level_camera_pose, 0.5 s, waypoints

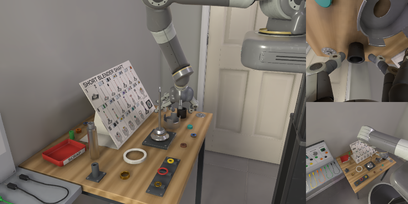R 137 502 1129, 8 86 50, -98 -2 19, 64, tips 0 -45 176, 30 124 157, 0 42 178, -30 124 157. Base. Camera 1326, -1 38 93, 100 1 0
R534626532508586550402498519064t500500500i500500500m500500500r500500500 B500500500

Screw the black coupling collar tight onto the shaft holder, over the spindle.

R534625532508587550402498519051t500507500i500500501m500493500
